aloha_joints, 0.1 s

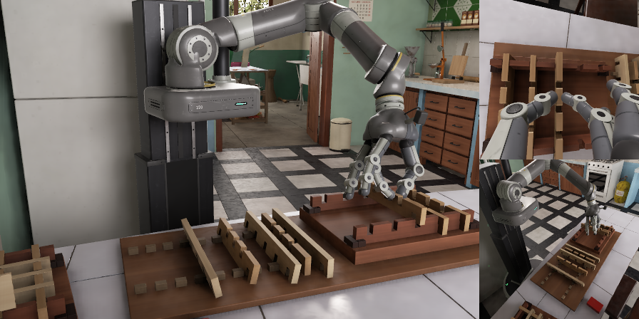R joints -84 72 -71 109 58 48 76, 598 216 109, 38 -23 -90, -26 -95 14, 5, tips 0 -14 174, 30 95 176, 0 14 177, -30 94 177. Torso joints 862. Base. Camera 1189 -522 415, -83 50 -26, 51 86 0
[-1.466, 1.263, -1.243, 1.903, 1.011, 0.842, 1.327, 0.03, 0.000, -0.014, 0.174, 0.030, 0.095, 0.176, 0.000, 0.014, 0.177, -0.030, 0.094, 0.177, 0.862, 0.000, 0.000, 0.000]

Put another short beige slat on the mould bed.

[-1.451, 1.236, -1.219, 1.926, 1.070, 0.811, 1.284, 0.00, 0.000, 0.011, 0.161, 0.030, 0.095, 0.176, 0.000, -0.026, 0.152, -0.030, 0.094, 0.177, 0.862, 0.000, 0.000, 0.000]
